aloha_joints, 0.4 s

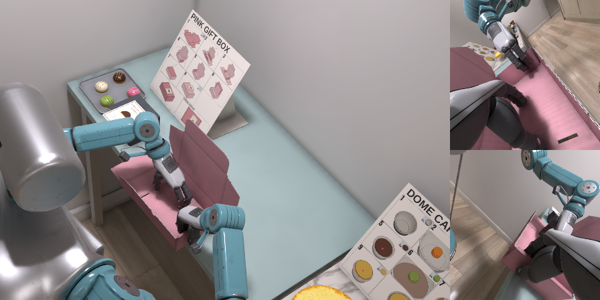R joints 45 32 -48 101 69 -72 -34, 450 -90 36, 0 0 -100, 17 98 0, 8, tips 15 40 125, 22 62 126, 4 63 126. L joints 52 15 -44 75 67 -76 -51, 518 50 17, 1 1 -100, -7 100 1, 75, tips 15 -2 125, 21 -92 125, 4 -92 125. Torso joints 291. Base. Camera -206 -610 1319, 55 38 -74, 66 -74 11
[0.899, 0.269, -0.769, 1.305, 1.161, -1.320, -0.897, 0.78, 0.015, -0.002, 0.125, 0.021, -0.092, 0.125, 0.004, -0.092, 0.125, 0.783, 0.562, -0.831, 1.764, 1.201, -1.248, -0.590, 0.08, 0.015, 0.040, 0.125, 0.022, 0.062, 0.126, 0.004, 0.063, 0.126, 0.291, 0.000, 0.000, 0.000]

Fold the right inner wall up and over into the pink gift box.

[0.901, 0.266, -0.787, 1.279, 1.142, -1.335, -0.894, 0.62, 0.015, -0.002, 0.125, 0.021, -0.092, 0.125, 0.005, -0.083, 0.126, 0.786, 0.561, -0.831, 1.762, 1.202, -1.250, -0.590, 0.00, 0.018, 0.067, 0.112, 0.020, 0.041, 0.118, 0.005, 0.051, 0.121, 0.290, 0.000, 0.000, 0.000]
